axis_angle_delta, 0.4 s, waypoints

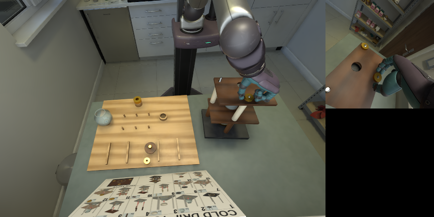R 662 89 280, 1 0 -100, 8 100 0, 33, tips 14 23 124, 24 71 125, 7 71 126, -10 40 66, -21 39 59. Base. Camera 957 -191 662, -58 -2 -82, 5 100 -5

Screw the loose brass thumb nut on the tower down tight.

position: 0.0 0.0 -0.1; rotation: 0.04 0.11 0.99 3.7; thumb: 0.0 0.0 0.0; index: 0.0 0.0 0.0; ring: 0.0 0.0 0.0; little: 0.0 0.0 0.0
base: 0.0 0.0 0.0
